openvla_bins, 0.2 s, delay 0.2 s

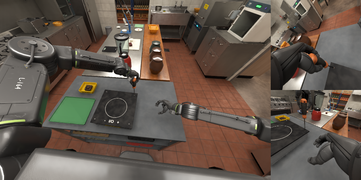R 153 126 601, -52 57 64, -11 -78 61, 44, tips 13 11 105, 20 68 105, 6 68 105, -8 34 55, -18 33 50. L -8 -56 644, -2 63 77, -74 51 -44, 25, tips 13 -19 104, 21 -56 105, 5 -57 105, -9 -36 47, -18 -35 43. Base. Head 6 51. Camera 722, 0 -62 -78

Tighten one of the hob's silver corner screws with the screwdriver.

128 128 128 128 128 128 140 128 128 128 128 128 128 128 128 128 128 128 128 128 128 128 128 128 128 128 172 183 34 128 128 128 128 128 128 128 128 128 128 128 128 128 128 128 128 128 128 128 128
